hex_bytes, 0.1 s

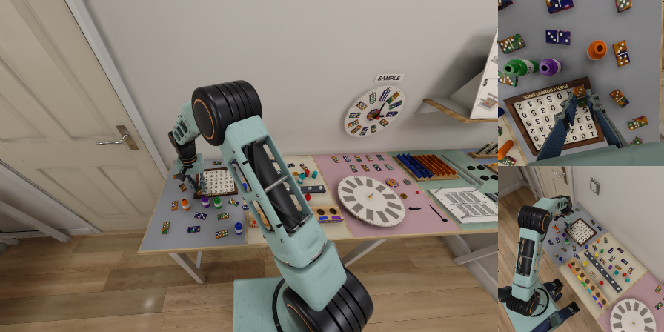R -232 615 474, 0 100 0, -99 0 -12, 23. Base. Head -3 45. Camera 1500, 0 71 71, 100 0 0

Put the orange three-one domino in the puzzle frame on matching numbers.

800800800800800800B89800800800800800
